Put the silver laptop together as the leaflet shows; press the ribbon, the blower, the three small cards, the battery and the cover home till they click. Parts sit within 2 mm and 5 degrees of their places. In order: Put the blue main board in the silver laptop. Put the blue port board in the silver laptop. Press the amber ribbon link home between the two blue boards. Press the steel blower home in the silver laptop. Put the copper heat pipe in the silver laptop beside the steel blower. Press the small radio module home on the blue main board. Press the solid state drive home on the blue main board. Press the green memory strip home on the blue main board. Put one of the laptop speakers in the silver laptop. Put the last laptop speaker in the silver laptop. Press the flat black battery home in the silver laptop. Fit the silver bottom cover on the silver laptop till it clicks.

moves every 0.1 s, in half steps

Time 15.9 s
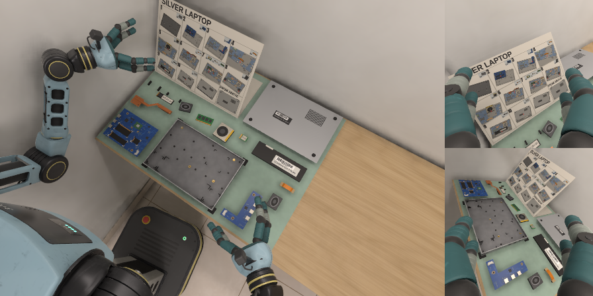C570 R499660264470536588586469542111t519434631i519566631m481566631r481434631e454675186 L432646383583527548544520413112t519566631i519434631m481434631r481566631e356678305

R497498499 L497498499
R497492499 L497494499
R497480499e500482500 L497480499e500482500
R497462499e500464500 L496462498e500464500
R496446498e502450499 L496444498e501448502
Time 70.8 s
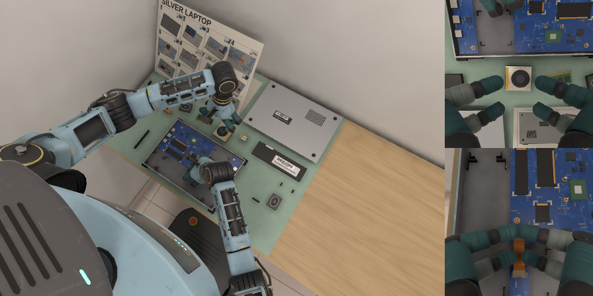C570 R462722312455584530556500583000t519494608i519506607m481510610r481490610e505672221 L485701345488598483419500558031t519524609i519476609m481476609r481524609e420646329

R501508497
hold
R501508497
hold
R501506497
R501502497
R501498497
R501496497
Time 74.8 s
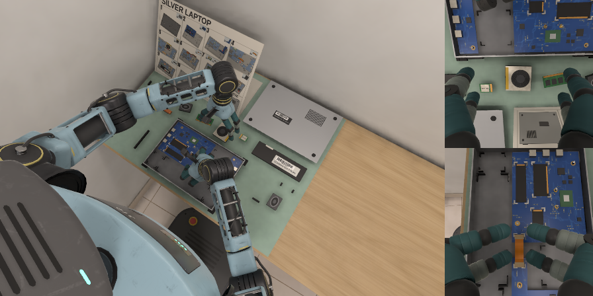C570 R462713312455584530556500583016t519484609i519516609m481516609r481484609e505672221 L485701345488598483419500558112t519565631i519435631m481436631r481565631e420646329

Lm500497500
R499498498 Lt500494500i500507500m500507500r500493500
R499490498 L499506498t500488500i500513500m500513500r500488500
R502478499 L499518498t500488500i500512500m500512500r500489500
R510458493 L498536497t500489500i500512500m500511500r500489500
R523440488 L500550496t500489500i500512500m500512500r500489500
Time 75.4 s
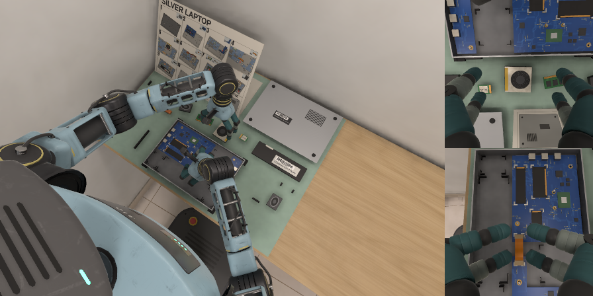C570 R462710312455584531556500583016t519484609i519516609m481516609r481484609e506672221 L485704345488598483419500559090t519553631i519447631m481447631r481554631e420647328

R550430477499500498500 L500552496t500489500i500512500m500512500r500489500
R575430466 L501542497t500489500i500512500m500511500r500489500
R601446457496498498500 L501526497t500496500i500505500m500504500r500490500
R615464450 Lt500496500i500505500m500505500r500496500
R623482447498498497500 Lt500496500i500503500m500504500r500496500
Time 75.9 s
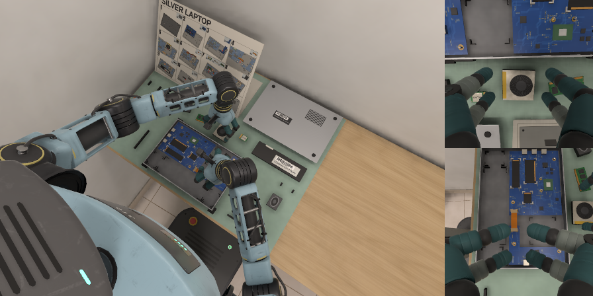C570 R476698306456584530556500583016t519484609i519516609m481516609r481484609e514672215 L485712345488598483419500559065t519541631i519460631m481459631r481540632e421649327

R625494446498500497500 Lt500497500i500505500m500505500r500496500
R625498446 Lt500490499i500517498m500516498r500484498
R623500447496500498500 Lt500496499i500506499m500506499r500494499
R625500446 Lt500501500i500497500m500498500r500502500
R623502447498500497500
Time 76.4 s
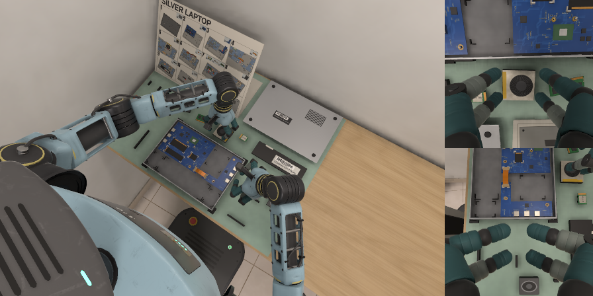C570 R505696293457585529556500583016t519484609i519516609m481516609r481484609e527668203 L485712345488598483419500558048t519534631i519469630m481469630r481532631e421649327

R618512447
R612522452498500497500
R588520463 Li500499500
R561510473
R531502485
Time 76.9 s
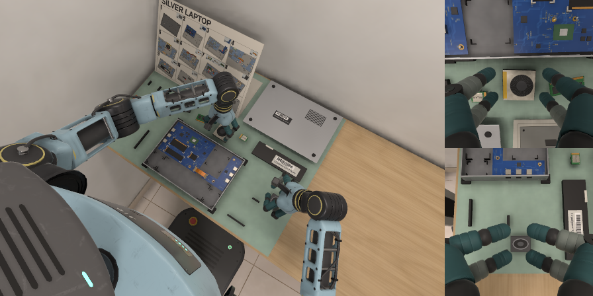C570 R527699284458586528556500583016t519484609i519516609m481516609r481484609e534663195 L485712345488598483419500558058t519537631i519463631m481463631r481537631e421649327

hold
hold
hold
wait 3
R496500500
hold
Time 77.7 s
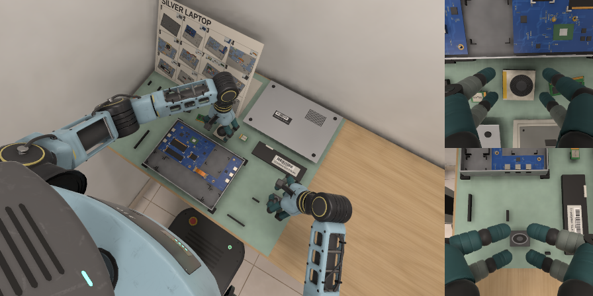C570 R529699283458586528556500583016t519484609i519516609m481516609r481484609e535663194 L485712345488598483419500558058t519537631i519463631m481463631r481537631e421649327

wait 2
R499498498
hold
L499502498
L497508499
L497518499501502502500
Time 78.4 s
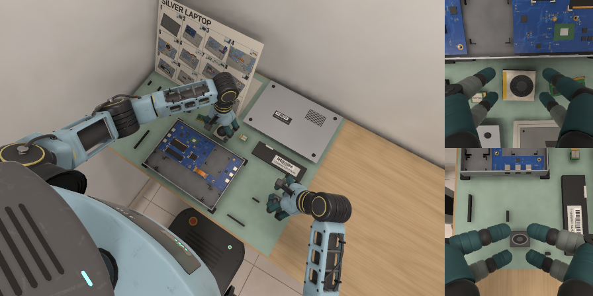C570 R529699283458586528556500583016t519484609i519516609m481516609r481484609e535663194 L485713345488598483419500558058t519537631i519463631m481463631r481537631e421649326

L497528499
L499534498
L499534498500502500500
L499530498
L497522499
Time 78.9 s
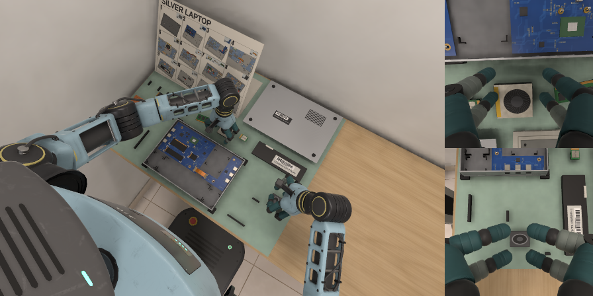C570 R529699283458586528556500583016t519484609i519516609m481516609r481484609e535663194 L485720345487598483420499560058t519537631i519463631m481463631r481537631e424650325

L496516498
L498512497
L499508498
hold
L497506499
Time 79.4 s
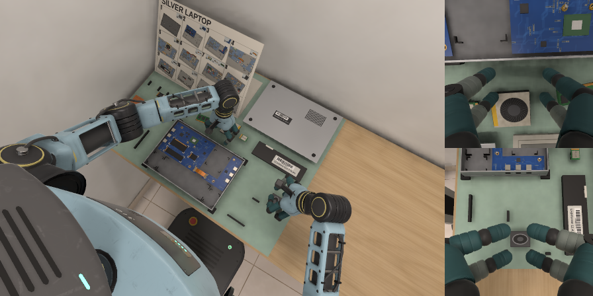C570 R529699283458586528556500583016t519484609i519516609m481516609r481484609e535663194 L485722345488598483420500560058t519537631i519463631m481464631r481537631e424650324

hold
Lm500498501
hold
L497500499
L497492499m500498501
L499478498m500498501
L498458497
L498448497m500501500
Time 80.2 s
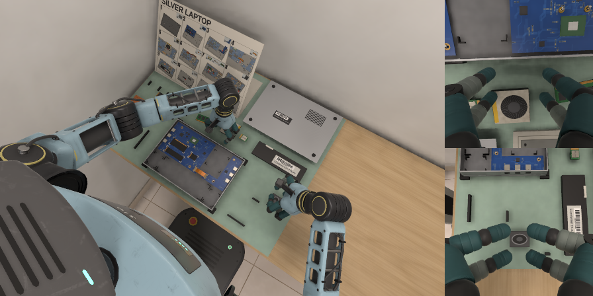C570 R529699284458586528556501583016t519484609i519516609m481516609r481484609e535663194 L486719345487598483420500560058t519537631i519463631m481462632r481537631e423650325

L496454498
L497470499
hold
L498494501
hold
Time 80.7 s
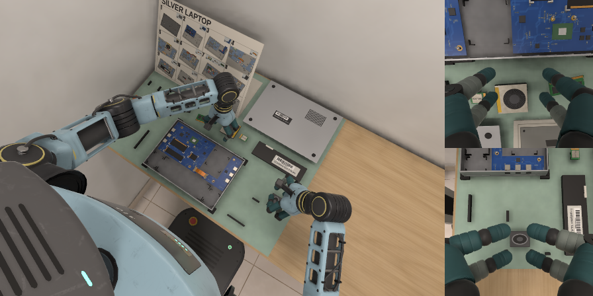C570 R529699283458586528556500583016t519484609i519516609m481516609r481484609e535663194 L485713345487598483420499560058t519537631i519463631m481463631r481537631e421649326

hold
hold
L506502501500498500500
L513504506500494500500
L528510513500490500500
L537516517499488498500
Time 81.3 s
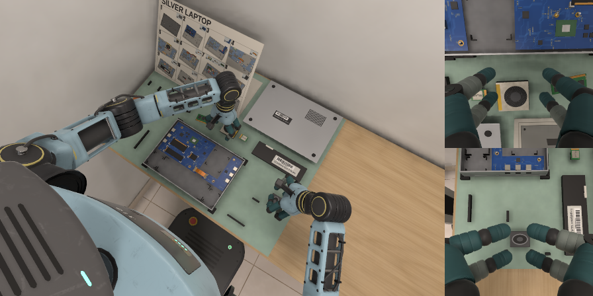C570 R529699283458586528556500583016t519484609i519516609m481516609r481484609e535663194 L487713346487598483418499557058t519537631i519463631m481463631r481537631e425648326

L531528515501490497500
L520536509502494499500
L507536503
L503530501
L500522500
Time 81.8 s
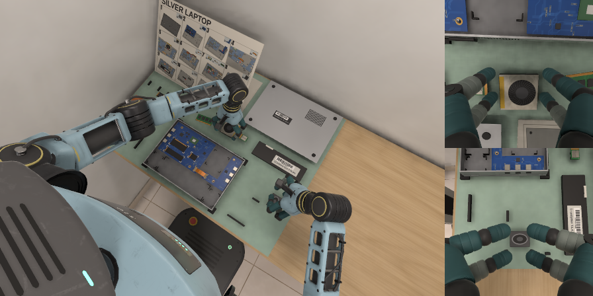C570 R529699283458586528556500583016t519484609i519516609m481516609r481484609e535663194 L492720348488598482416500554058t519537631i519463631m481463631r481537631e433646323

L499514498
L497508499
hold
hold
hold
Lt500495500i500505500m500505500r500495500
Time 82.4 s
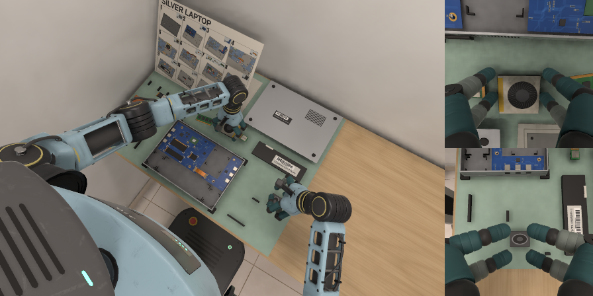C570 R529699283458586528556500583016t519484609i519516609m481516609r481484609e535663194 L492723348488598482416500554058t519537631i519463631m481463631r481537631e434646323

hold
Lt500495500i500505500m500505500
Lt500495500i500505500m500500499r500500499
Lt500495500i500505500m500499500r500501500
Lt500495500i500505500
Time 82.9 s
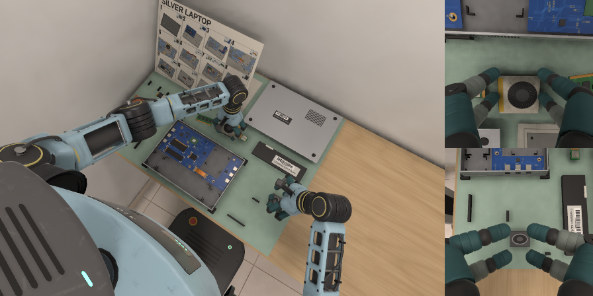C570 R529699283458586528556500583016t519484609i519516609m481516609r481484609e535663194 L492722348488598482416500554044t519530631i519470631m481465631r481535631e434646323

Lt500494500i500505500
Lt500494500i500505500
Lt500494500i500505500
Lt500494500i500505500
Lt500494500i500505500
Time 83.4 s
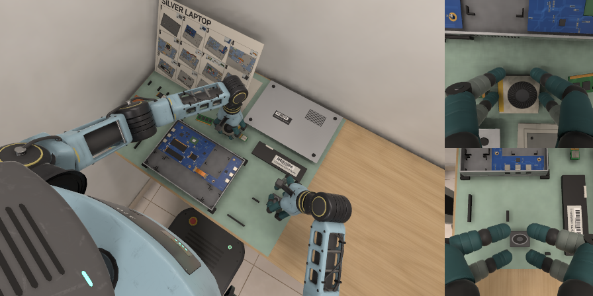C570 R529699283458586528556500583016t519484609i519516609m481516609r481484609e535663194 L492722348488598482416500554028t519521631i519476631m481464631r481536631e434646323

Lt500494500i500505500
Lt500494500i500505500
Lt500494500i500505500
Lt500494500i500505500
Lt500494500i500505500
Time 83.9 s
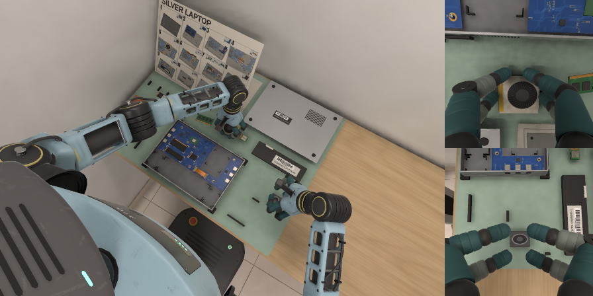C570 R529699283458586528556500583016t519484609i519516609m481516609r481484609e535663194 L492722348488598482416500554012t519512631i519483631m481464631r481536631e434646323

Lt500494500i500505500
Lt500494500i500505500
Li500505500
Li500505500
Li500505500
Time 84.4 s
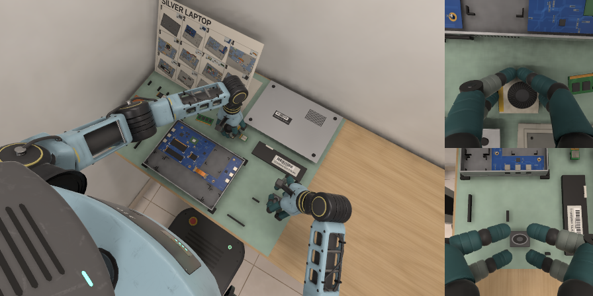C570 R529699283458586528556500583016t519484609i519516609m481516609r481484609e535663194 L492722348488598482416500554000t519505632i519490631m481464631r481536631e434646323

Li500505500
Lt500497498i500504498m500504499r500496499
Lt500494497i500508496m500510499r500490499
Lt500493497
Lt500493497i500508496m500508499r500492499
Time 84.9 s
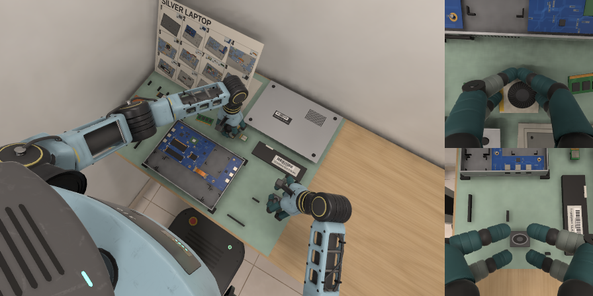C570 R529699283458586528556500583016t519484609i519516609m481516609r481484609e535663194 L492722348488598483416500554000t519504631i519492631m481470631r481530631e434646323

Lt500494497i500510496m500507499r500493499
Lt500491497i500512495m500507499r500492499
Lt500490496i500513494m500508498r500491498
Li500514493m500510498r500490498
Lt500489495i500516493m500511498r500488498
Lt500489494i500517492m500512497r500487497
Lt500488494i500518491m500514497r500486497
Lt500487493i500520490m500515496r500484496
Li500521489m500516496r500483496
Lt500486492i500522488m500518495r500481495
Lt500485492i500523488m500519495r500480495
Lt500484491i500524486m500520494r500479494
Li500525486m500521494r500478494
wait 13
L499500498
L499498498
L499496498
L497486499
L496474498
